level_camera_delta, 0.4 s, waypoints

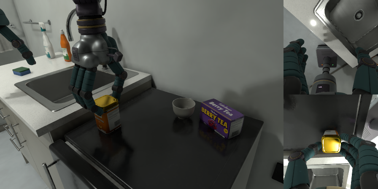R -154 311 591, 0 100 -1, -70 -1 -72, 75, tips 0 -51 231, 37 49 235, 0 53 234, -37 49 234. L -622 199 790, 0 100 0, 100 0 6, 202, tips 0 120 232, 37 -117 234, 0 -117 234, -37 -117 234. Camera 430, -3 45 89, 100 6 0

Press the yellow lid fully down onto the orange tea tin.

R500497499500500500507t500497500i500503500m500503500r500503500 L500501500500500500500
